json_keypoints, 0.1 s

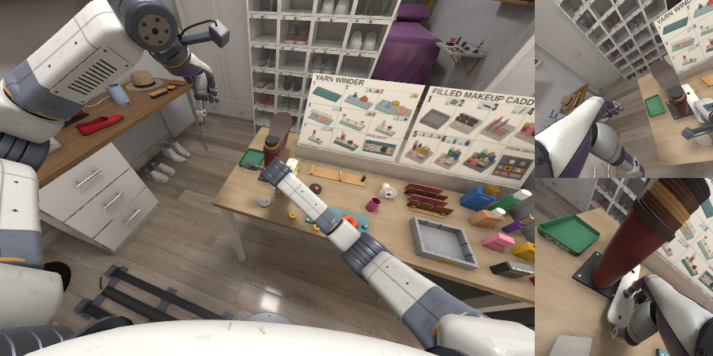R 606 -18 36, 3 -1 -100, 94 -33 3, 34, tips 15 13 124, 15 80 125, 6 45 63, -10 42 56, -22 41 51. L 565 191 385, 0 0 -100, -100 0 0, 96, tips 15 12 123, 21 -106 124, 4 -106 125, -13 -107 122, -28 -104 102. Base. Camera 129 6 611, 67 5 -74, 7 -100 0
{"right": {"points": [602.3, -17.2, 156.1, 580.7, -9.3, 35.3, 631.8, -27.1, 37.1], "thumb": [15.0, 13.4, 124.4], "index": [15.4, 80.3, 125.3], "middle": [6.4, 44.6, 62.9], "ring": [-9.7, 42.0, 56.2], "little": [-21.7, 41.1, 51.3]}, "left": {"points": [565.1, 191.3, 505.4, 507.1, 191.2, 385.4, 623.1, 191.3, 385.3], "thumb": [15.1, 12.0, 123.1], "index": [21.1, -105.7, 124.2], "middle": [4.0, -106.2, 125.3], "ring": [-12.5, -106.9, 121.5], "little": [-28.1, -104.4, 102.2]}, "base": [0.0, 0.0, 0.000]}

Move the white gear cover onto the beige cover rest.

{"right": {"points": [600.0, -23.7, 165.7, 585.7, -18.4, 45.1, 622.4, -31.1, 46.4], "thumb": [15.4, 30.7, 121.5], "index": [17.0, 61.9, 123.2], "middle": [6.4, 44.7, 62.8], "ring": [-9.7, 41.8, 56.5], "little": [-21.4, 41.1, 51.4]}, "left": {"points": [565.1, 191.3, 505.4, 507.0, 191.2, 385.4, 623.0, 191.3, 385.3]}, "base": [0.0, -0.2, 0.000]}
